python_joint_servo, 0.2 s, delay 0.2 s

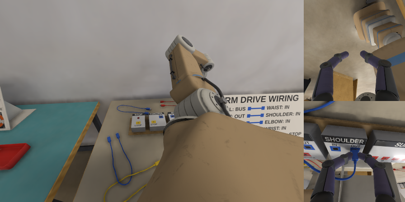R joints 124 56 91 84 61 48 -90, -18 -622 900, -29 36 -89, -83 -56 4, 9, tips 0 -11 144, 0 14 146. L joints 145 41 -101 132 -84 59 -109, 213 262 1084, -22 3 -97, -30 -95 4, 28, tips 0 23 146, 0 -22 147. Torso joints 463. Base. Head -65 38. Camera 59 -78 1346, 33 -71 -62, -91 -42 0
right.servo_j([2.168, 0.973, 1.595, 1.473, 1.056, 0.830, -1.570])
right.gripper.move(0.009)
right.move_thumb(0.000, -0.011, 0.144)
right.move_index(0.000, 0.014, 0.146)
left.servo_j([2.527, 0.714, -1.756, 2.308, -1.464, 1.021, -1.895])
left.gripper.move(0.028)
left.move_thumb(0.000, 0.023, 0.146)
left.move_index(0.000, -0.022, 0.147)
torso.move(0.463)
base.move(0.000, 0.000, 0.000)
head.move(-1.133, 0.663)

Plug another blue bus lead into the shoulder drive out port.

right.servo_j([2.127, 0.993, 1.651, 1.476, 1.028, 0.800, -1.580])
right.gripper.move(0.000)
right.move_thumb(0.000, 0.019, 0.125)
right.move_index(0.000, -0.032, 0.113)
left.servo_j([2.530, 0.712, -1.752, 2.309, -1.463, 1.026, -1.891])
left.gripper.move(0.029)
left.move_thumb(0.000, 0.024, 0.146)
